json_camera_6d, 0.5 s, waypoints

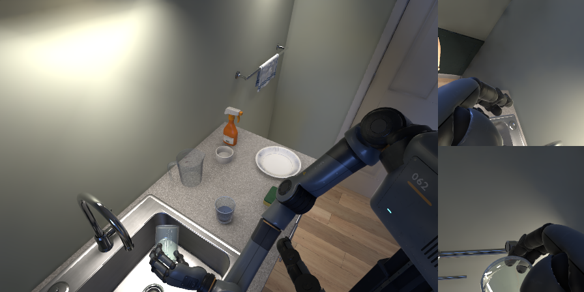R -159 327 748, -54 -39 74, -72 -25 -65, 61, tips 16 7 124, 27 83 125, 6 85 125, -16 81 121. L 33 154 267, -50 -28 82, 73 -65 22, 96, tips 17 13 122, 29 -106 124, 6 -107 125, -18 -107 121. Camera 910, 3 -75 -66
{"right": {"position": [-0.159, 0.327, 0.748], "rotation": [-0.440, 0.886, 0.149, -0.717, -0.246, -0.653], "gripper": 0.061, "thumb": [0.016, 0.007, 0.124], "index": [0.027, 0.083, 0.125], "middle": [0.006, 0.085, 0.125], "ring": [-0.016, 0.081, 0.121]}, "left": {"position": [0.033, 0.154, 0.267], "rotation": [-0.471, -0.707, -0.528, 0.727, -0.650, 0.223], "gripper": 0.096, "thumb": [0.017, 0.013, 0.122], "index": [0.029, -0.106, 0.124], "middle": [0.006, -0.107, 0.125], "ring": [-0.018, -0.107, 0.121]}}

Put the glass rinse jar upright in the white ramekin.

{"right": {"position": [-0.154, 0.311, 0.764], "rotation": [-0.512, 0.849, -0.133, -0.707, -0.504, -0.496], "gripper": 0.046, "thumb": [0.018, 0.045, 0.117], "index": [0.026, 0.062, 0.122], "middle": [0.006, 0.073, 0.123], "ring": [-0.016, 0.076, 0.120]}, "left": {"position": [0.033, 0.153, 0.267], "rotation": [-0.470, -0.707, -0.528, 0.727, -0.650, 0.223], "gripper": 0.096, "thumb": [0.017, 0.013, 0.122], "index": [0.029, -0.106, 0.124], "middle": [0.006, -0.107, 0.125], "ring": [-0.018, -0.107, 0.121]}}
